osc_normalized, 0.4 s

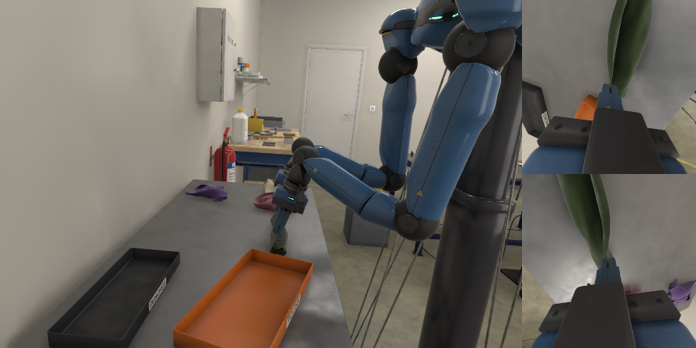R 419 -198 77, 28 -1 -96, 96 -3 28, 2. L 422 -21 77, 29 -1 -96, -96 2 -29, 2. Base. Camera 442 892 469, 4 -97 -24, -100 -6 5

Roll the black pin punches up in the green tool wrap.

[-0.104, 0.005, -0.072, -0.004, -0.059, 0.001, 0.94, -0.105, 0.002, -0.072, -0.003, -0.064, -0.001, 1.00, 0.000, 0.000, 0.000]
